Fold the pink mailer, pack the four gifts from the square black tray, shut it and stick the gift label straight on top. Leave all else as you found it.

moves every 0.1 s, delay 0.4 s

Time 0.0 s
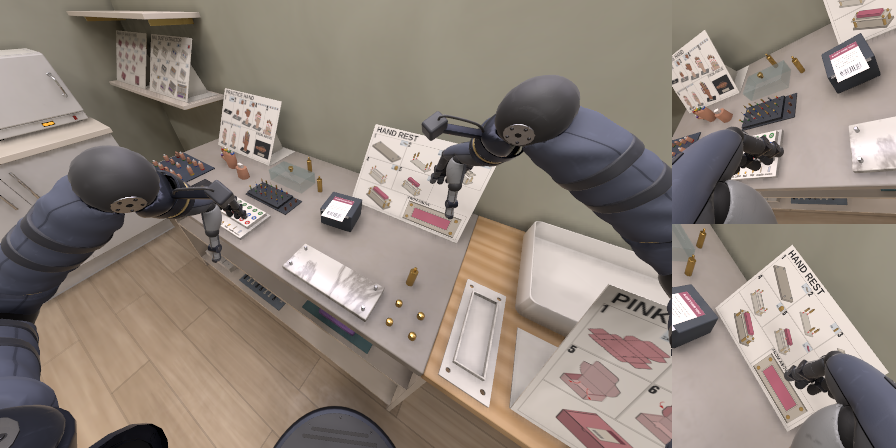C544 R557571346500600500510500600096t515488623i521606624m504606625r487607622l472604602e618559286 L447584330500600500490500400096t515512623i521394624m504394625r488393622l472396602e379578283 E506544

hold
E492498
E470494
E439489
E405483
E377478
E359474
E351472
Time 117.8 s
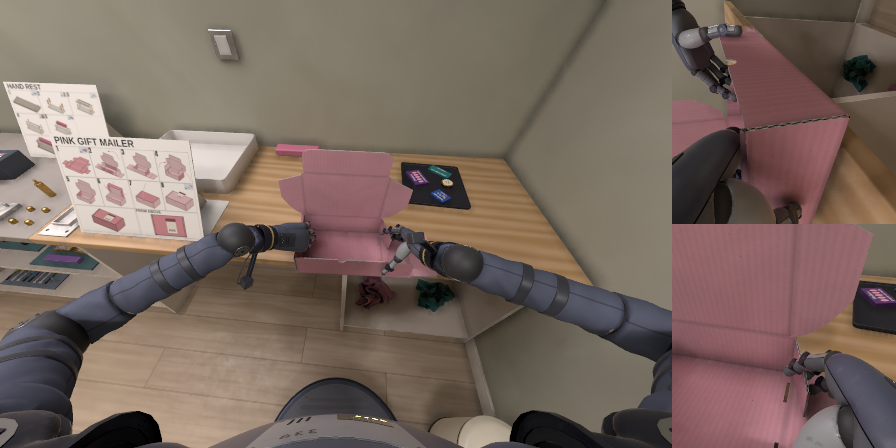C549 R535631340442581512516497599096t515485621i525609622m502618620r488606621l472604602e627585267 L476632353503568573401493511003t516462623i522443625m504444625r488445622l472446610e388598275 E500549

Lt504469484i498517492m501512494r500505498
Lt504468483
hold
R501500500498500499500 L500500500t505467483i500518492m501513493r501505498
R502489499497501496500 L500502500
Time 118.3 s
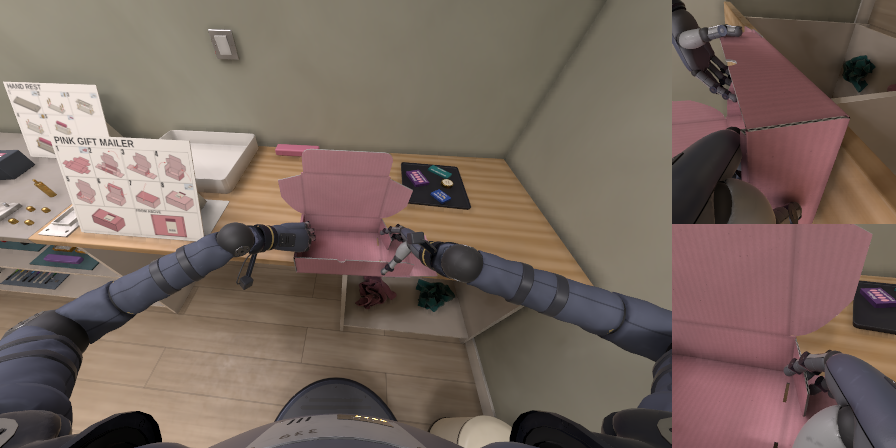C549 R535631340442581512516497599096t515485621i525609622m503618620r488606621l472604602e627585267 L476632353503569573401493511003t516462623i520444625m504445625r487445622l472446609e388598275 E500549

R502478499496501493500 L500504500
R503471499497500490500 L500504500
R502473498497498489500 L499503500
R499480500498495487500i498503499 L499502500
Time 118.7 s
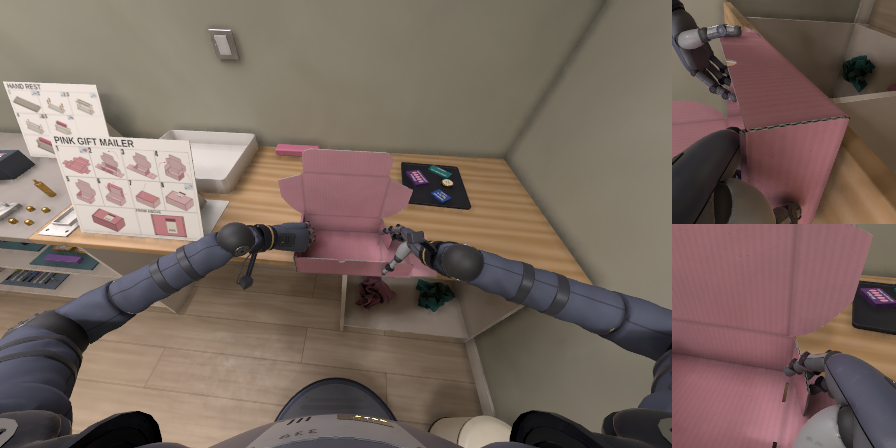C549 R536629340444582511516498599096t515485621i524608622m502618620r488606621l472604602e627584267 L476632352503568573401493511003t516462623i519444625m505445625r487446622l472447609e388598274 E500549

R496488503500488485500t500497499i499503499r500506497l500505497
R493493505502479484500
R491494506503472483500r500505498l500504497e493486519 Lt502468483i501519491m499513493
R490495506504469484500
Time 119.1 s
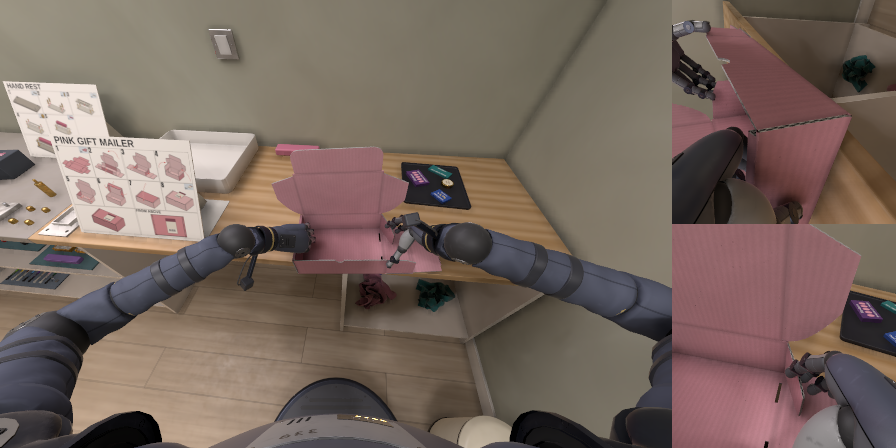C549 R537620339456590507515500599096t515485621i522609622m504613622r488606621l472604602e627581272 L476634353503568573401493511002t517462623i519444625m506445624r487447621l473448609e388598274 E500549

R490496506504468486500 Lt501470485i498518492
R489497506504468487500 Lt497469485m502510494r500501500
R489498506504468489500 Lt497469484
R488499506503468492500 Li498519491m502512493r501502499
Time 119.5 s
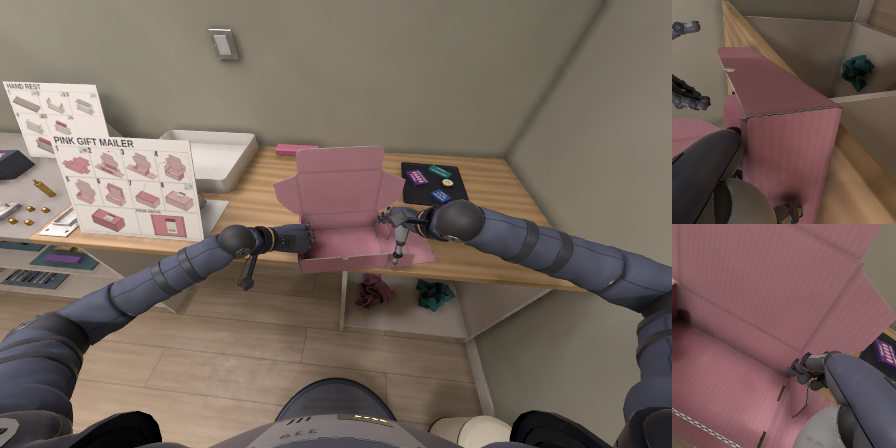C549 R534617341481598499475496597096t515482620i521611621m504612622r488612619l472609599e623575282 L476634353503568573401493510002t520462623i528444625m503447624r488448621l473448609e388598274 E500549

R487501506502468495500 Lt498474487i500517492m500512493
R486504506502469498500 Lt498471485i501519492m499513493r501503499
R484509506501471500500 Lt498469483i501519491m499513492r500502499
R483513505500472501500 Lt497471485i499518492m499513493
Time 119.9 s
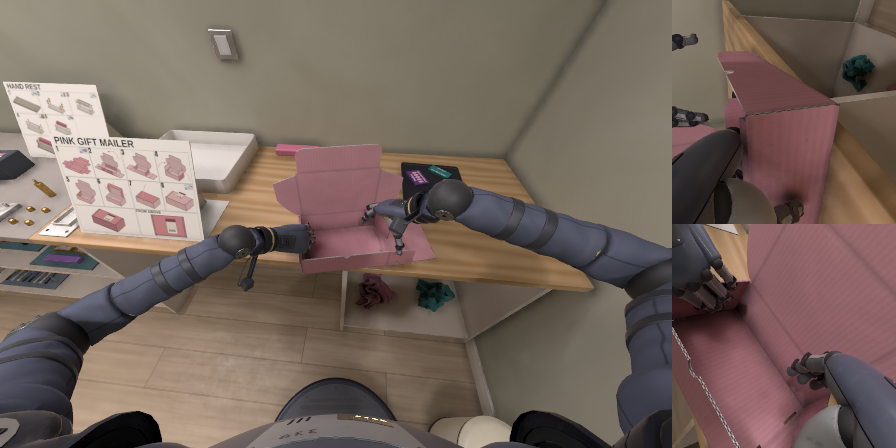C549 R530616344498600499433500574096t515482620i521611621m504612622r488612619l472609599e619572289 L476634353503568573401493510002t519461623i519443625m506445624r488448621l473448609e388598274 E500549

R483515504500473500500 Lt496478490i500514494m500511494r500501500
R485513503501477500500 L500500500t498476489i504516494r500501500
R489510502500484500500e485504511 Lt498472486i502518492m503512493r500502499
R495505501500492500500e493500506 Lt497472487i500517493
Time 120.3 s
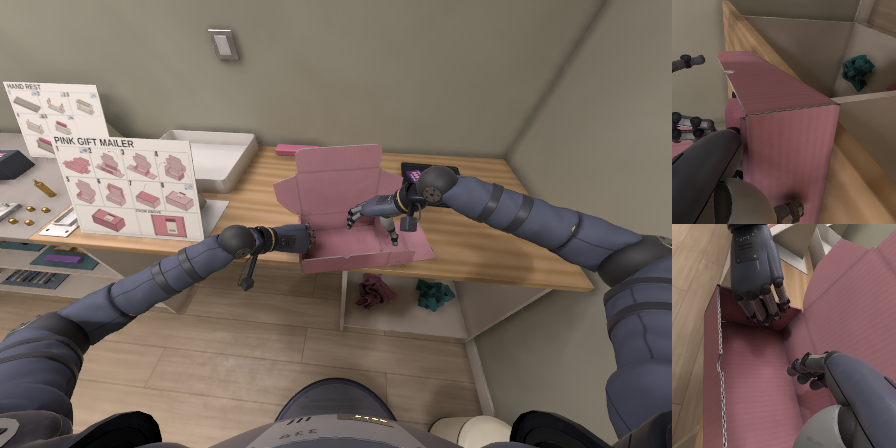C549 R523620346500600499408500539096t515482620i521611621m504612622r488612619l472609599e612573295 L476634353503568573401493510002t517461623i516443625m503446624r488448621l473448609e388598274 E500549

Lt495479491i500514495m502511494r500502499
Lt496476489i502516494m502512493
Li501515494
Lt495479491i500513495m500511494r500501500
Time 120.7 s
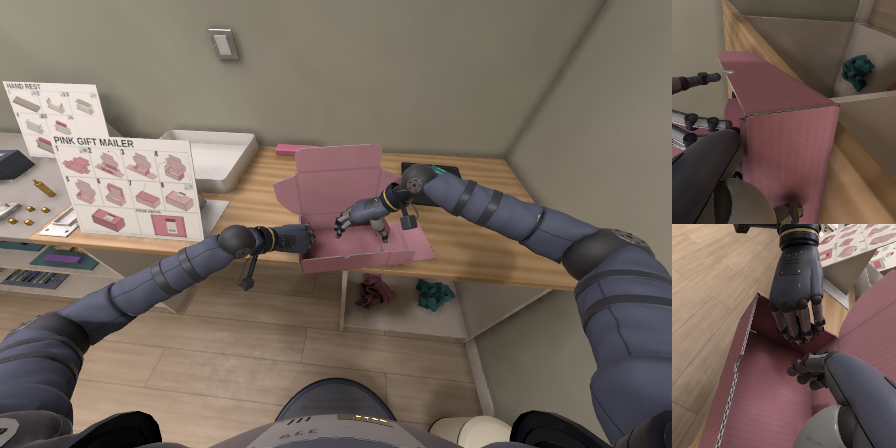C549 R519624347500600499401500515096t515482620i521611621m504612622r488612619l472609599e606575299 L476634353503569573401493510002t517462623i518443625m503446624r487448621l473448609e388598274 E500549

Lt495475488i498515493m499512493
Rt515509503i500505498m500502500 Lt494475488r501502499
Rt544535501i502515492m500513498r499505498l499501499 Lm502512493
Rt560567485i504525483m500526492r498512495l496505496
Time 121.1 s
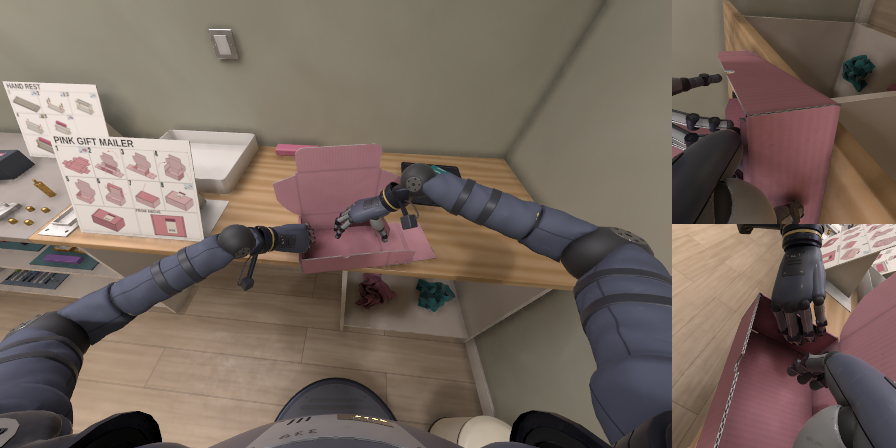C549 R519624347500600500401500515096t515482620i521611621m504612622r488612619l472609599e606575299 L476634353503569573401493510003t518462623i522443625m505446624r487448621l473448609e388598274 E500549

Rt544589464i505525480m500530487r497521488l493507495
Rt500590453m500525485r496521486l491508492
Rt479560466m500516487r497515489l492509491
Ri501503496r498509492
